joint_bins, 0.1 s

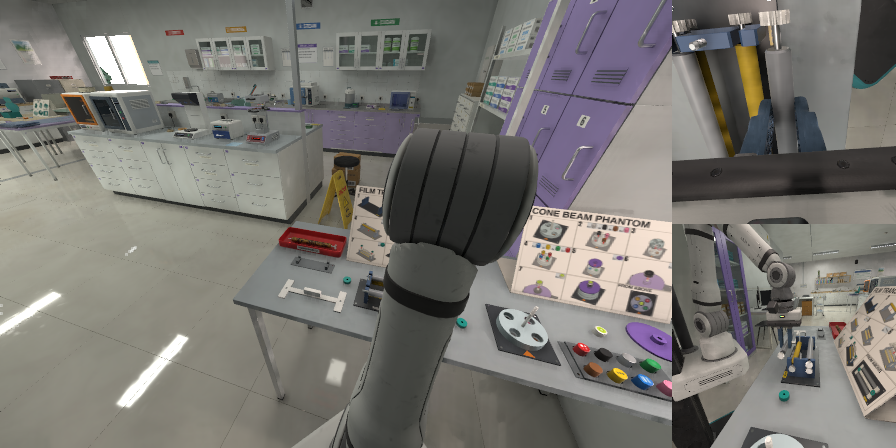R joints 57 6 130 0 44 -100, 259 -303 90, 1 0 -100, -68 73 0, 19. Torso joints 437. Base. Camera 0 105 638, 72 -42 -55, -51 -86 0

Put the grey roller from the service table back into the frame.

127 131 123 128 130 129 23 128 128 128 128
